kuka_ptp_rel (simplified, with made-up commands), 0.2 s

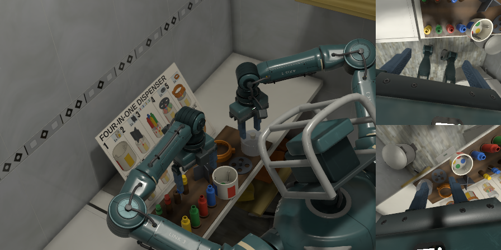R joints 132 34 -121 99 -57 82 -122, 445 -157 240, -1 -1 -100, 8 100 -1, 44. L joints 114 29 -91 102 113 -96 74, 408 83 257, 0 0 -100, 0 -100 0, 110. Torso joints 337. Base. Camera -467 706 1450, 60 -42 -68, -64 -76 -9

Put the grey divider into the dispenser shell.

R: PTP_REL {A1 -6.14, A2 -6.36, A3 -0.86, A4 -7.62, A5 -0.98, A6 -3.15, A7 -0.30}
R: GRIP(26.4)
L: PTP_REL {A1 -0.13, A2 0.03, A3 -0.08, A4 0.12, A5 -0.13, A6 0.14, A7 0.04}
SET_torso({t1 1.4})
